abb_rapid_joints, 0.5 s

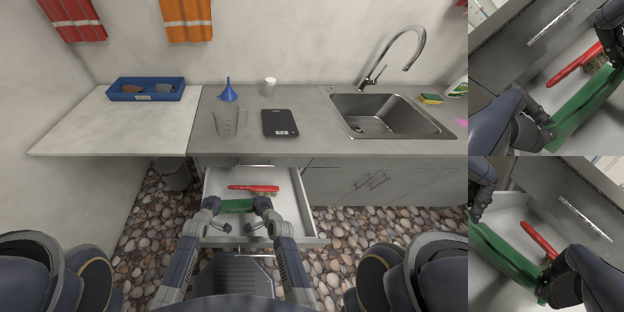R joints 22 -26 -23 97 7 -28 -19, 370 -104 90, 15 8 -99, 97 18 16, 1, tips 17 34 125, 22 51 126, 2 49 126, -13 47 122, -28 49 109. L joints 17 -25 -26 96 -4 -28 -5, 369 76 90, 15 -8 -99, -97 18 -16, 1, tips 16 -35 125, 21 -51 126, 5 -51 126, -12 -47 122, -28 -49 110. Torso joints 606. Base. Head 0 52. Camera 106 0 839, 62 0 -79, 0 -100 0
T_ROB_R: MoveAbsJ [21.8,-26.3,-23.1,97.4,6.6,-28.4,-19.1], vmax, fine, tool0;
T_ROB_R: g_MoveTo 0.5;
T_ROB_R: Set_thumb [16.9,34.2,125.3];
T_ROB_R: Set_index [22.1,50.6,125.7];
T_ROB_R: Set_middle [1.8,48.9,125.5];
T_ROB_R: Set_ring [-12.5,46.5,122.0];
T_ROB_R: Set_little [-28.1,49.2,109.3];
T_ROB_L: MoveAbsJ [17.3,-24.8,-26.3,96.2,-4.5,-28.0,-4.6], vmax, fine, tool0;
T_ROB_L: g_MoveTo 1.4;
T_ROB_L: Set_thumb [15.8,-34.8,125.3];
T_ROB_L: Set_index [21.1,-51.3,125.9];
T_ROB_L: Set_middle [5.2,-51.1,125.7];
T_ROB_L: Set_ring [-12.3,-46.9,121.8];
T_ROB_L: Set_little [-27.6,-49.2,109.6];
Set_torso [606.3];
Set_base [0.0,0.0,0.0];
Set_head [0.0,51.9];

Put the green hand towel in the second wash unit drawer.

T_ROB_R: MoveAbsJ [21.1,-26.4,-22.0,92.7,7.0,-26.9,-19.7], vmax, fine, tool0;
T_ROB_R: g_MoveTo 0.0;
T_ROB_R: Set_thumb [18.8,69.9,109.1];
T_ROB_R: Set_index [18.5,30.5,116.7];
T_ROB_R: Set_middle [4.4,40.2,120.4];
T_ROB_R: Set_little [-28.0,49.2,109.3];
T_ROB_L: MoveAbsJ [17.5,-25.3,-25.8,91.8,-5.1,-26.6,-4.3], vmax, fine, tool0;
T_ROB_L: g_MoveTo 0.0;
T_ROB_L: Set_thumb [18.9,-69.3,109.2];
T_ROB_L: Set_index [19.0,-31.1,117.1];
T_ROB_L: Set_middle [5.1,-42.3,121.1];
T_ROB_L: Set_ring [-12.3,-46.8,121.8];
Set_base [0.0,0.2,0.0];
